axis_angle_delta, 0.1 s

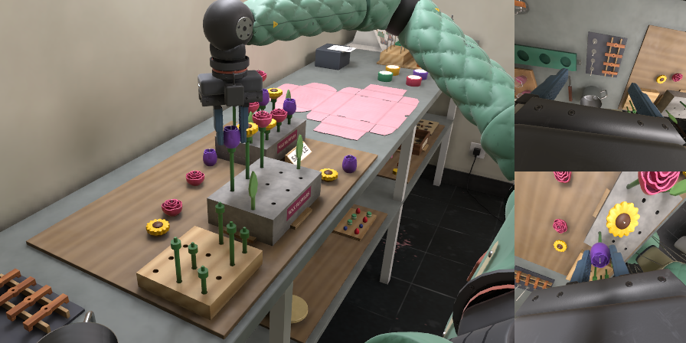R 629 -41 190, 0 0 -100, -65 -76 0, 33. L 766 418 280, 0 0 -100, 0 -100 0, 110. Camera 102 621 565, 51 -72 -47, -82 -58 0

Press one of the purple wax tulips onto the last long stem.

right position: 0.0 -0.1 -0.1; gripper: 4.3
left position: 0.0 0.0 0.0; rotation: -0.33 0.89 -0.30 0.1
